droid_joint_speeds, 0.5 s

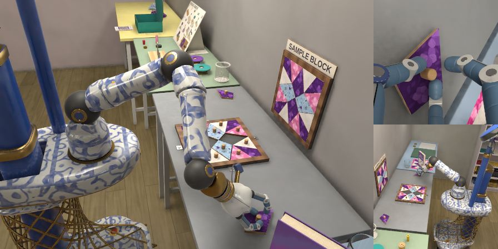R joints 12 60 -59 104 113 69 -57, 516 -393 33, 71 -8 -69, 25 -90 36, 26, tips 0 -21 146, 18 10 146, -18 10 146. Torso joints 499. Base. Camera 166 -861 685, 23 81 -55, 97 -26 2

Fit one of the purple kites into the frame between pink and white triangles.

[0.00, 0.00, 0.00, 0.00, 0.00, 0.00, 0.00, 0.91, 0.000, 0.013, -0.003, -0.014, -0.007, -0.003, 0.014, -0.009, -0.004, 0.000, 0.000, 0.000, 0.000]
